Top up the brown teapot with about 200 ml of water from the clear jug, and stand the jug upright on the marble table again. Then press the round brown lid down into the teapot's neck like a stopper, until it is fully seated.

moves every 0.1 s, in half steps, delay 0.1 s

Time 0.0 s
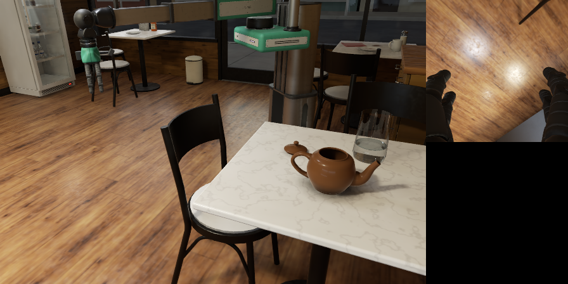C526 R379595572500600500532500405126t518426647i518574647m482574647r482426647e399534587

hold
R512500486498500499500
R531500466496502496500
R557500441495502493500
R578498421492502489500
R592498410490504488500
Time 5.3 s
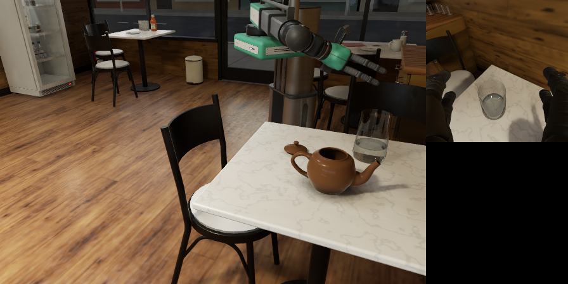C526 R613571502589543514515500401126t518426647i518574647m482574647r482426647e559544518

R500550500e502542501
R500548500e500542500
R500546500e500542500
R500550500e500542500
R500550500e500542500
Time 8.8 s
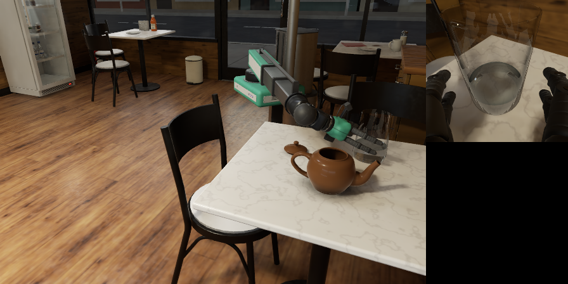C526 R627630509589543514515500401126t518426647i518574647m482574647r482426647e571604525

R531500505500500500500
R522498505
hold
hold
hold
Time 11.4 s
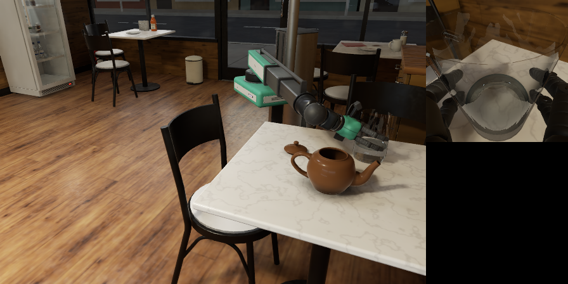C526 R635630510590542514516500401092t518445647i518553647m482557647r482443647e577604526

hold
hold
hold
R501498498
R501490498e501488498
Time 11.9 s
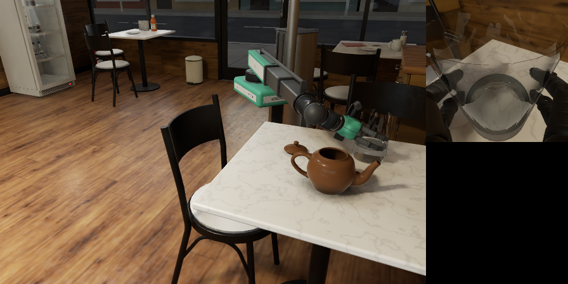C526 R635630510590542514516500401091t519445647i518553647m482557647r482444647e577604526

R501476498e500476500
R499464502e500468500
R499466502e497470501
R499480502
hold
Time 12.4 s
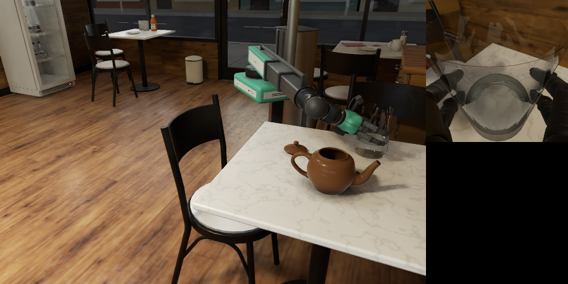C526 R635624510589542514516500401091t518446647i518553647m482557647r482444647e577598526

hold
R495500497504502500500
R488498496509504500500
R482498495515504501500
R477498493521506502500
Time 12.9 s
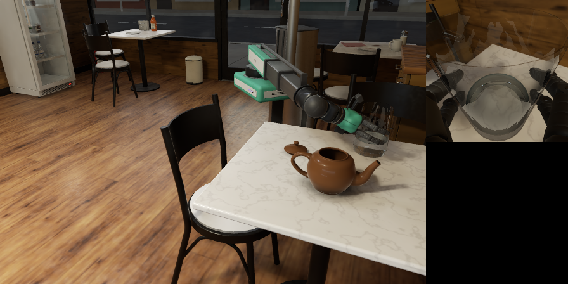C526 R634623510590542514514504401091t518446647i518553647m482557647r482444647e576597526

R469496486528510503500
R461494485532512503500
R456492485532514503500
R452492485533516501500
R450488484531516500500
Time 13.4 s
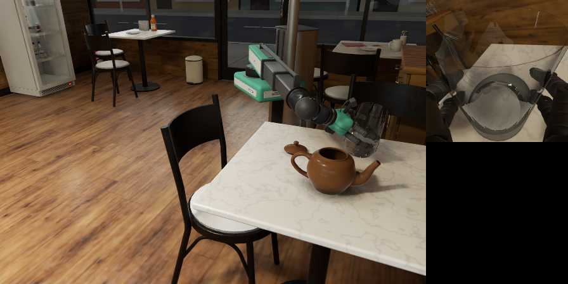C526 R625622506590540517504530405091t518446647i518553647m482557647r482444647e568597521

R451488482532516498500
R451486482532518498500
R450484484531518496500
R448482483531516496500
R451482482532516494500
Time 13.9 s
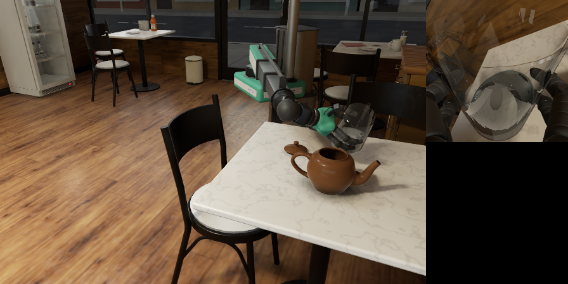C526 R611619501593534513490557419091t518446647i518553647m482557647r482444647e554597518

R453480483532516494500
R456480485532514494500
R462480487529512492500
R468480488524510492500
R475482492521508493500
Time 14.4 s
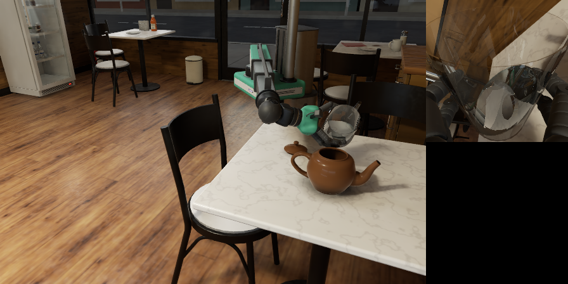C526 R598613496596526509484579441091t518446647i518553647m482557647r482444647e542597516

R480486495519506494500t500534496i500450489m500449491r500550491
R488488496513504496500
R493492496509502496500
R496494498505500498500
R497498501503500499500
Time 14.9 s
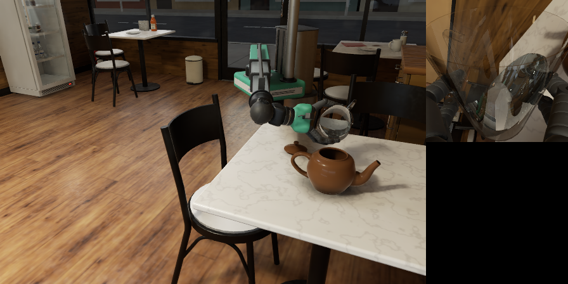C526 R594610494598520507485588455091t518447646i518554646m482558647r482445647e537597515

hold
hold
hold
hold
hold
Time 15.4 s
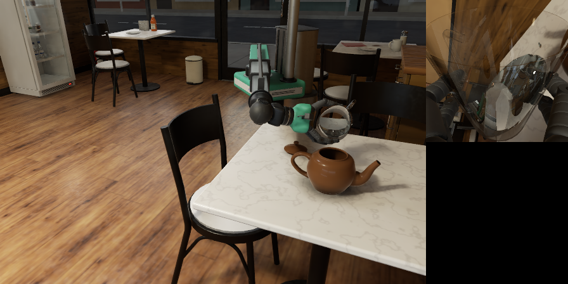C526 R593610495598520507485588455091t518447646i518554646m482558647r482445647e536597515

R501494498504500497500
R501492498509500496500
R499492497509500496500
R497492496509500496500
R498492495508500497500
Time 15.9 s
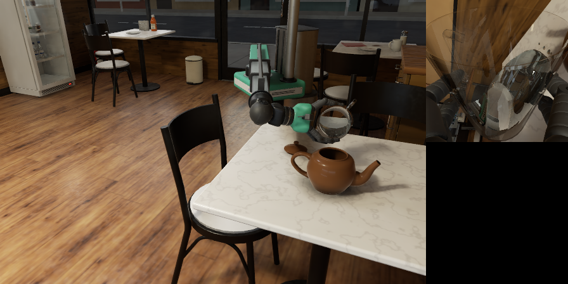C526 R594609494598518508487590459091t518447646i518554646m482558647r482445647e536597514

R498494495508500497500
R497492496508500497500
R497492496506500496500
R499492497508500497500
R498492499508500497500
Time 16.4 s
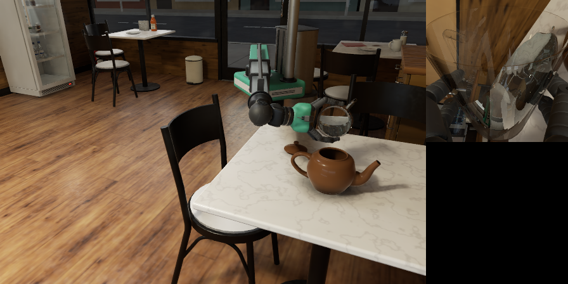C526 R593607493598515509489593466091t518447646i518554646m482558647r482445647e536597512

R498492499508500497500
R500492500508500497500
R500492500508500497500
R500492500506500496500
R499494497506500496500
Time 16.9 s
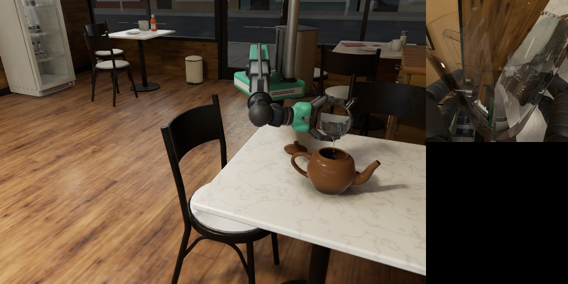C526 R593605492599512510491596473091t519447646i518554646m482558647r482445647e535597511

hold
R500498500503500499500
R499496502503500499500
R500496500504500497500
R500496500
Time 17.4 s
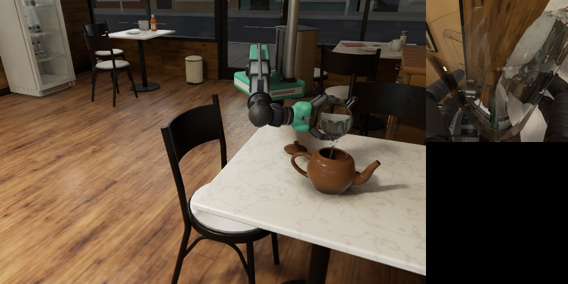C526 R593604492599511511492597476091t519447646i518554646m482558647r482445647e535597510

R500498500503500499500
R497498501503500499500
R498496499504500497500
R500496500
R500498500503500499500
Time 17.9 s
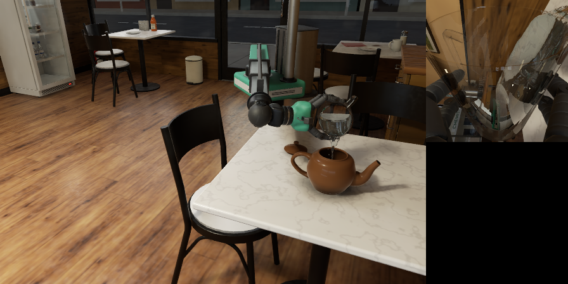C526 R593603492599510511493597478091t519447646i518554646m482558647r482445647e535597510

R500496500503500499500
R500496500504500497500
hold
R499498502503500499500
R500498500
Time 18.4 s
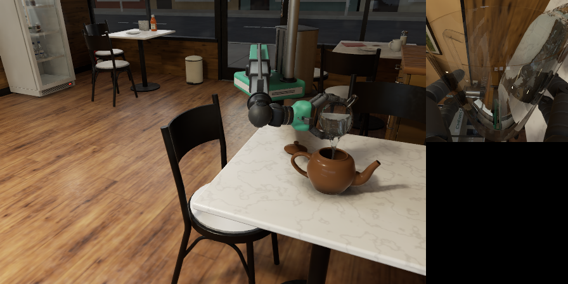C526 R593603492599509511494598480091t519447646i518554646m482558647r482445647e535597509

R500496500503500499500
R498496499504500497500
hold
R500498500503500499500
hold
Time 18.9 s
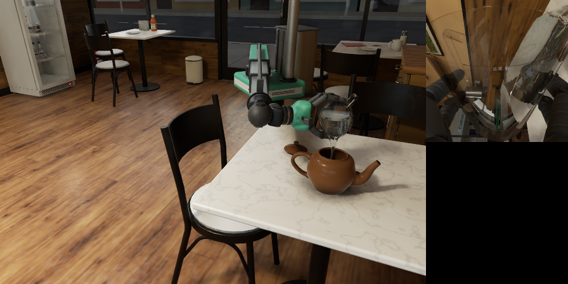C526 R592602491599508511494598483091t519447646i518554646m482558647r482445647e535597509

R500498500503500499500
R500496500
R500496500503500499500
R500498500503500499500
R498498499
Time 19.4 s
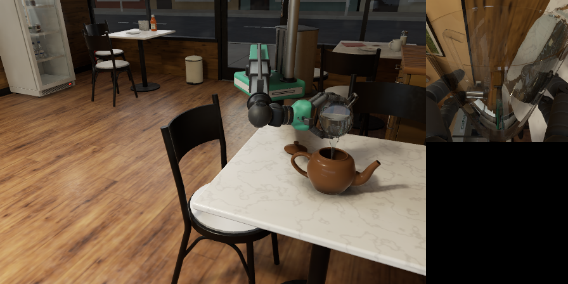C526 R593602491599507512495599485091t519447646i518554646m482558647r482445647e535597509

R497496501501500498500
R499496502503500499500
R500498500503500499500
R500498500
R500498500501500498500
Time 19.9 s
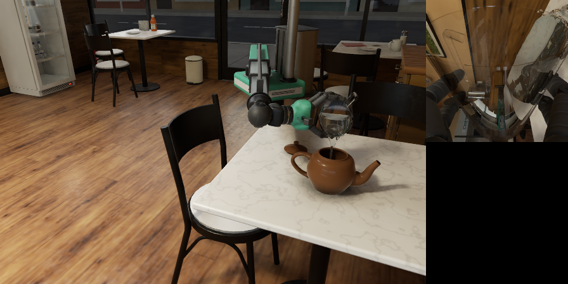C526 R592601491599506512495599486091t519447646i518554646m482558647r482445647e535597509

R500498500503500499500
R500498500
hold
R501504503493500501500
R502512505485500504500
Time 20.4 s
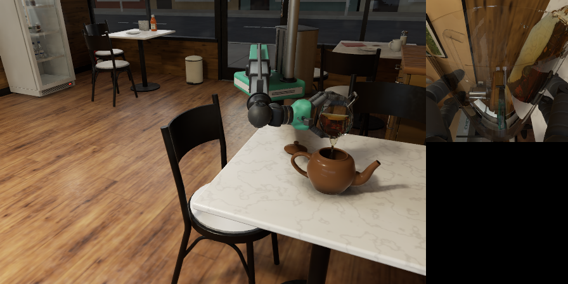C526 R592601491599506512496599487091t519447646i518554646m482558647r482445647e535597509

R501522507476500508500
R503528508470500510500
R504530513466500510500
R506528519468500511500
R504516513481500506500
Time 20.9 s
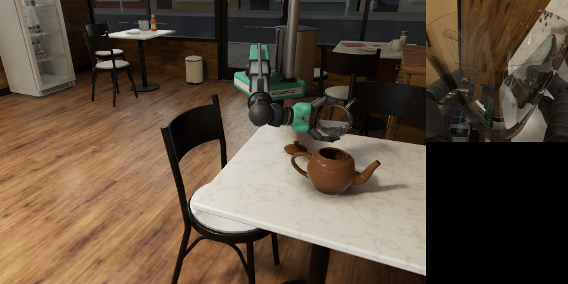C526 R593607493598515509489593464091t519447646i518554646m482558647r482445647e536598512

hold
hold
hold
hold
R505506503494498504500
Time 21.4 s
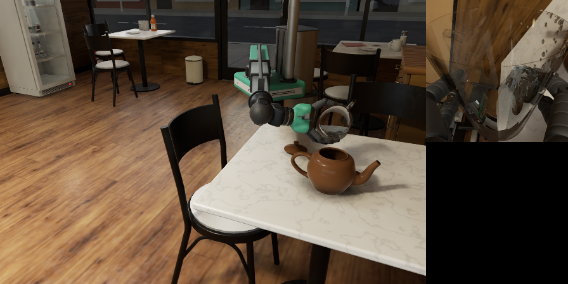C526 R594610495598519508486589456091t519447646i518554646m482558647r482445647e536598515

R513512505484496505500
R527518509476492508500
R536520514470490510500
R541520516469488509500
R543520517470486507500
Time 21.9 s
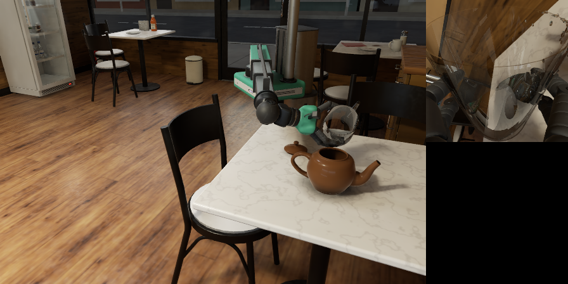C526 R599614496596526509484579441091t519447646i518554646m482558647r482445647e542598516

R547520517468484506500
R546518519469484504500
R548516520469484504500
R549516518470482503500
R549514518470482503500
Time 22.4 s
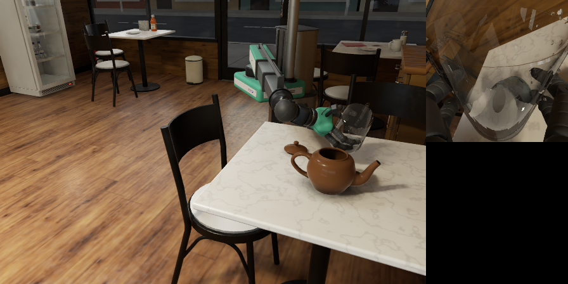C526 R612619502593535513491556417091t519447646i518554646m482558647r482445647e556597518

R549512518469484500500
R546510519469484500500
R546508519470484498500
R544506515468486497500
R541506516468488497500
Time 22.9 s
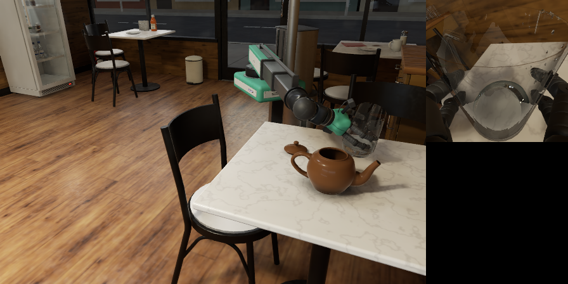C526 R625622507590540517505528404091t519447646i518554646m482558647r482445647e569597522

R531504514472490497500
R524502510477492497500
R517500506481494497500
R511500505487496498500
R505500503
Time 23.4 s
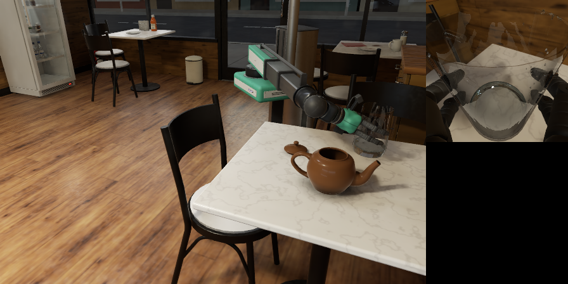C526 R634624510589542514515503401091t519447646i518554646m482558647r482445647e577597526

R502498501498500499500
hold
hold
hold
hold
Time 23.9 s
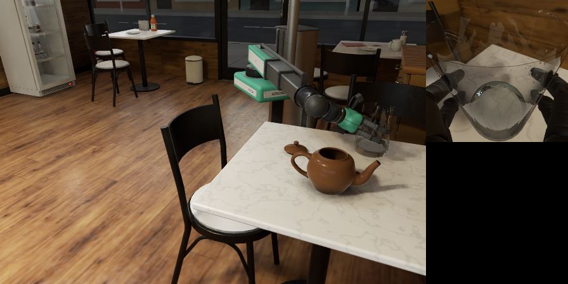C526 R635623510590542514515500401091t519447646i518554646m482558647r482445647e577597527

hold
R498506499e498508499
R498520499e498522499
R500532500e499534502
R499532502e499534502
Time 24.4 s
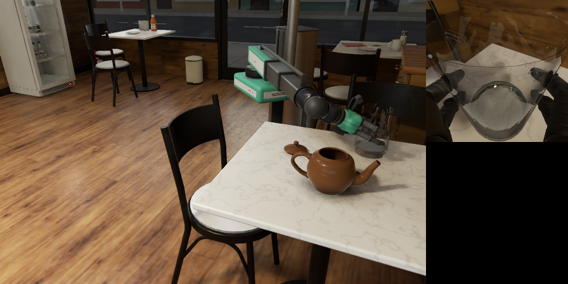C526 R635625510590542514515500401091t519447646i518554646m482558647r482445647e577599527

R499520502e499522502
Re500508500
hold
hold
hold
